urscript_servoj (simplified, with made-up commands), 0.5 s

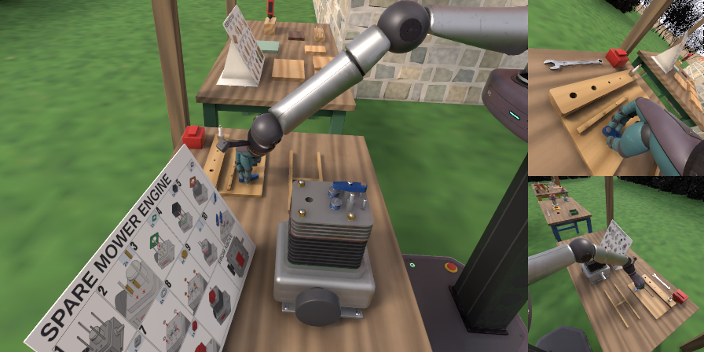R joints -3 89 7 41 121 -50 -73, 739 -29 31, 0 0 -100, 43 -90 0, 11, tips 14 33 125, 24 59 125, 7 60 126, -10 40 61, -21 40 55. Torso joints 785. Base. Camera 649 786 628, 4 -81 -59, -100 -6 3
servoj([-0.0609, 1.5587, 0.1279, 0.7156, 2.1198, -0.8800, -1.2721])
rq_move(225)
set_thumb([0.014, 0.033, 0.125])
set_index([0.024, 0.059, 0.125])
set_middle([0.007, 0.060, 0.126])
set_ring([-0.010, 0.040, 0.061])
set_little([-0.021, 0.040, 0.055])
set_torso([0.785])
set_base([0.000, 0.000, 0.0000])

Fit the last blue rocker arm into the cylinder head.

servoj([-0.0556, 1.5010, 0.1349, 0.7691, 2.1148, -0.8872, -1.2708])
rq_move(255)
set_thumb([0.017, 0.047, 0.121])
set_index([0.023, 0.054, 0.124])
set_middle([0.006, 0.053, 0.123])
set_ring([-0.010, 0.041, 0.057])
set_little([-0.021, 0.040, 0.052])
set_base([0.000, 0.000, 0.0002])
